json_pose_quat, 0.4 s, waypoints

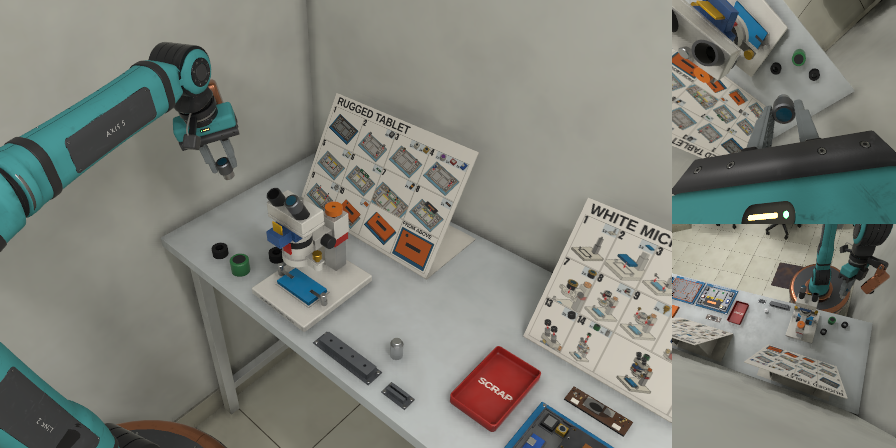R 481 177 303, 24 5 -97, -86 48 -19, 29. Base. Camera 28 -745 934, 49 61 -62, 77 -64 -3
{"arm": {"position": [0.481, 0.177, 0.303], "rotation": [0.119, -0.507, 0.853, -0.040], "gripper": 0.029}, "base": [0.000, 0.000, 0.000]}

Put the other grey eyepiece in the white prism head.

{"arm": {"position": [0.485, 0.095, 0.337], "rotation": [0.158, -0.697, 0.687, -0.128], "gripper": 0.023}}
